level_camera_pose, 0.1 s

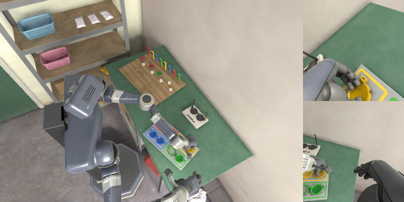R 160 966 196, -9 92 38, 95 -4 32, 96, tips 15 -12 123, 21 106 124, 4 106 125, -13 107 122, -28 104 102. L 258 1246 446, 0 100 -1, -89 0 -45, 18, tips 14 -30 124, 24 -62 125, 7 -63 125, -10 -40 66, -21 -39 60. Base. Camera 1274, 0 83 55, 100 0 0
R540741299491592538595496532096t500500500i500500500m500500500r500500500l500500500 L564812362500600499411500455018t500500500i500500500m500500500r500500500l500500500 B500500500

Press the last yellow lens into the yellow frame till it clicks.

R541742299491592538595497532096 L564812362500600500411500455016t502498500r500500498l500500499
